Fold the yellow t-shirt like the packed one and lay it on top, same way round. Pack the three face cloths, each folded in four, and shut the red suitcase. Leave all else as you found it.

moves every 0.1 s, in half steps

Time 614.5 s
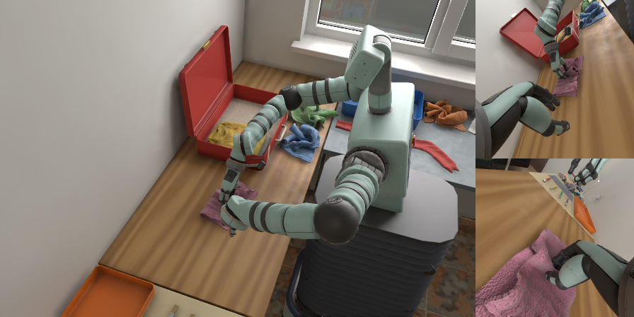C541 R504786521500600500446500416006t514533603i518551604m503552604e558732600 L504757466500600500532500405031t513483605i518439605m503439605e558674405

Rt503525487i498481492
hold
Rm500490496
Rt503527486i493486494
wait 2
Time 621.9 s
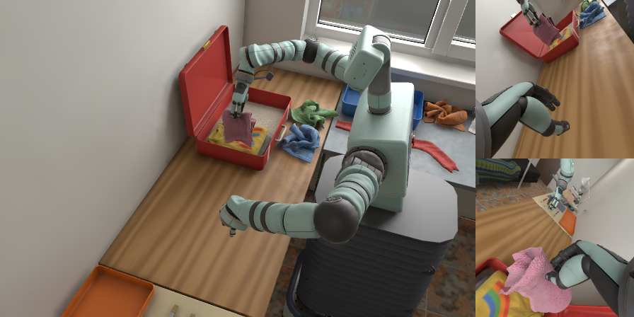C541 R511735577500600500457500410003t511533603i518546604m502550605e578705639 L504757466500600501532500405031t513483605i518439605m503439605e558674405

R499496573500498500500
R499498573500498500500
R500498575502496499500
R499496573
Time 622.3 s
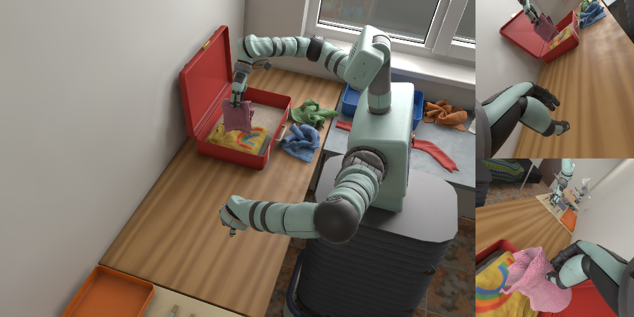C541 R510735594500600500459500409003t511533603i518546604m502550605e583705643 L504757466500600500532500405031t513483605i518439605m503439605e558674405

R499496573500498500500
R501500573500498500500
R502506575502496499500
R500510575
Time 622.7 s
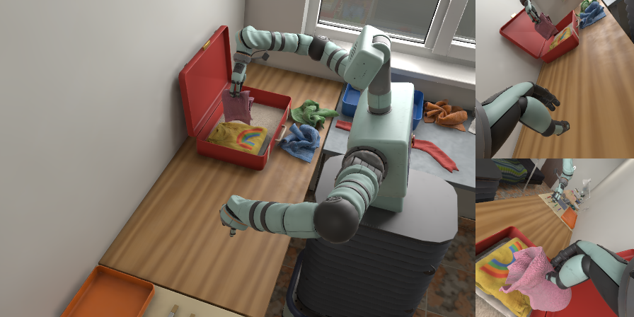C541 R509736610500600500461500408003t511533603i518546604m502550605e586705645 L504757466500600500532500405031t513483605i518439605m503439605e558674405

R499518573500498500500
R502524568501498502500
R505528559502496501500
R509534550
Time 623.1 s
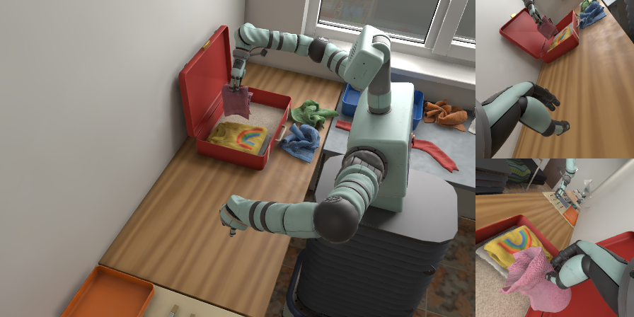C541 R509742625500600500463500407003t511533603i518546604m502550605e587708645 L504757466500600500532500405031t513483605i518439605m503439605e558674405

R510548539
R509556531
R508552520
R508540512e499514496
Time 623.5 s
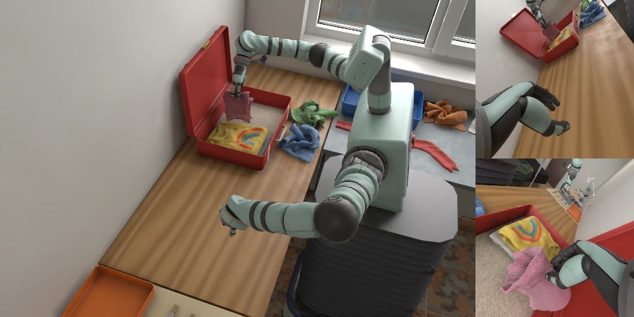C541 R511754633500600500463500407003t511533603i518546604m502550605e588713645 L504757466500600500532500405031t513483605i518439605m503439605e558674405

R506520505
hold
hold
hold
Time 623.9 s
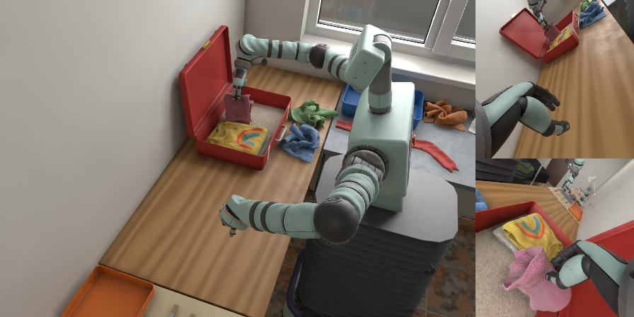C541 R511757633500600500463500407003t511533603i518546604m502550605e589714645 L504757466500600500532500405031t513483605i518439605m503439605e558674404

hold
hold
R502496499
hold
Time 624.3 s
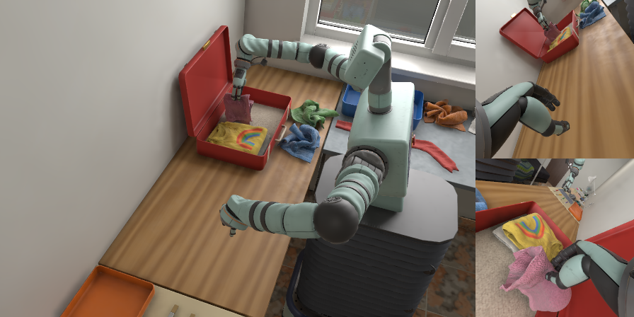C541 R511757633500600500463500407003t511533603i518546604m502550605e589714645 L504757466500600500532500405031t513483605i518439605m503439605e558674404

R501496498
hold
hold
hold
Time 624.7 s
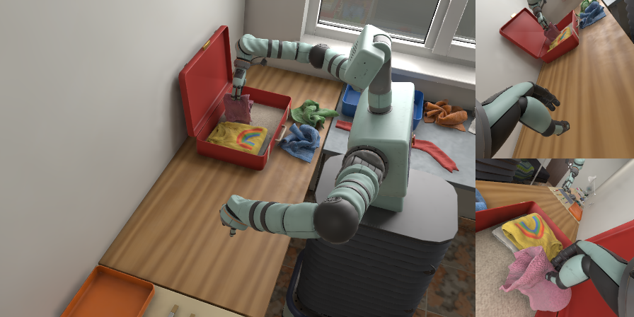C541 R511757633500600500463500407003t511533603i518546604m502550605e589714645 L504757466500600500532500405031t513483605i518439605m503439605e558674404

hold
hold
hold
hold
